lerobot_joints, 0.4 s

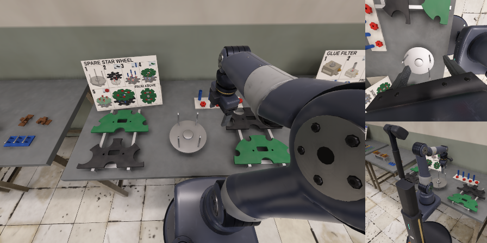R joints 1 3 104 0 74 73, 359 -6 291, 0 -1 -100, -96 -28 1, 87. Torso joints 539. Base. Head -3 54. Camera 13 150 734, 58 -3 -81, -5 -100 0
{"j1.pos": 1.0, "j2.pos": 2.5, "j3.pos": 104.0, "j4.pos": -0.4, "j5.pos": 73.7, "j6.pos": 72.9, "grip.pos": 79, "t1.pos": 539.1, "forward.pos": 0.0, "left.pos": 0.0, "turn_left.pos": 0.0, "pan.pos": -3.0, "tilt.pos": 54.5}

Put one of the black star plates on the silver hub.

{"j1.pos": -10.6, "j2.pos": 11.2, "j3.pos": 104.0, "j4.pos": 0.1, "j5.pos": 64.6, "j6.pos": 99.9, "grip.pos": 79, "t1.pos": 539.1, "forward.pos": 0.0, "left.pos": 0.0, "turn_left.pos": 0.0, "pan.pos": -3.0, "tilt.pos": 54.5}
